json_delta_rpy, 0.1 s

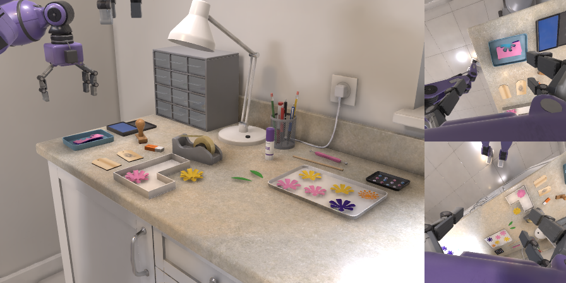R 406 78 1338, 0 0 -100, 0 100 0, 128. L 137 514 1076, -1 0 -100, 74 67 0, 128. Camera 611 -785 1409, -2 94 -34, 100 2 -1

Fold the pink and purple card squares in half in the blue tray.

{"done": true}
